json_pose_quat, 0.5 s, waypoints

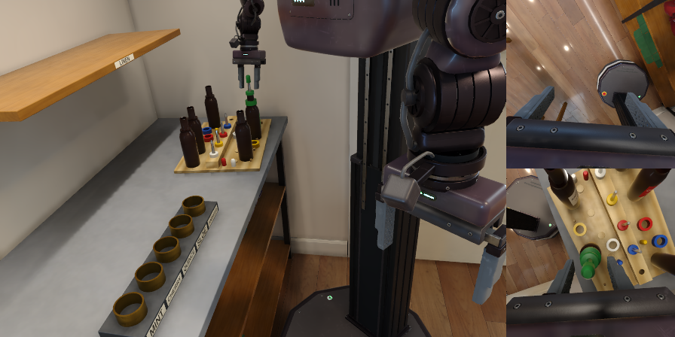R -100 -578 219, 22 10 -97, 41 -91 0, 50. L 336 365 297, 0 0 -100, 0 -100 0, 110. Base. Camera 678 529 637, -49 -72 -49, -79 61 -11
{"right": {"position": [-0.100, -0.578, 0.219], "rotation": [0.028, -0.971, -0.206, -0.120], "gripper": 0.050}, "left": {"position": [0.336, 0.365, 0.297], "rotation": [0.000, 1.000, 0.000, -0.001], "gripper": 0.110}, "base": [0.000, 0.000, 0.000]}

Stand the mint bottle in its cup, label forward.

{"right": {"position": [-0.101, -0.577, 0.197], "rotation": [0.027, -0.971, -0.205, -0.119]}, "left": {"position": [0.335, 0.365, 0.297]}}
